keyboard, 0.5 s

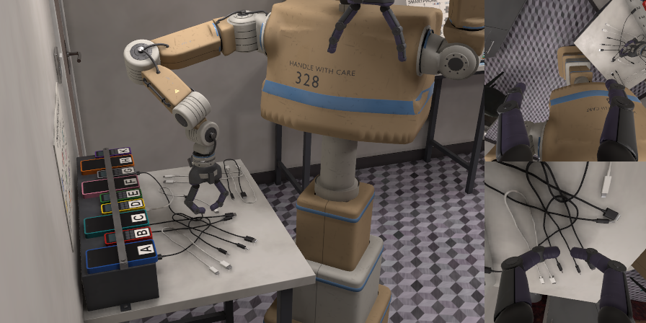R -107 802 1322, 2 100 -4, 87 0 50, 14, tips 0 -16 130, 0 15 131. L 251 311 1143, 0 100 0, -88 0 47, 126, tips 0 75 146, 0 -74 147. Base. Camera 870, -1 44 90, 100 2 0

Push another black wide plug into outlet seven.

R> d32 f1 w57 q33
